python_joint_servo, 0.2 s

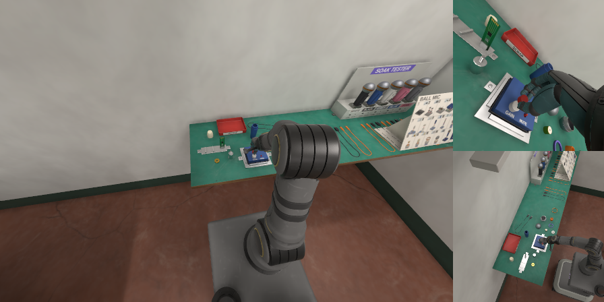R joints 1 13 -14 129 78 6 -82, 470 -85 867, 1 -2 -100, 99 -15 2, 12, tips 13 26 104, 21 50 105, 5 50 105. Torso joints 503. Base. Camera 14 144 1470, 62 -12 -78, -18 -98 0
arm.servo_j([0.017, 0.219, -0.248, 2.246, 1.363, 0.097, -1.424])
arm.gripper.move(0.012)
arm.move_thumb(0.013, 0.026, 0.104)
arm.move_index(0.021, 0.050, 0.105)
arm.move_middle(0.005, 0.050, 0.105)
torso.move(0.503)
base.move(0.000, 0.000, 0.000)

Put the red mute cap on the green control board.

arm.servo_j([-0.042, 0.248, -0.384, 2.217, 1.238, 0.087, -1.233])
arm.gripper.move(0.000)
arm.move_thumb(0.014, 0.034, 0.103)
arm.move_index(0.019, 0.046, 0.104)
arm.move_middle(0.005, 0.048, 0.105)
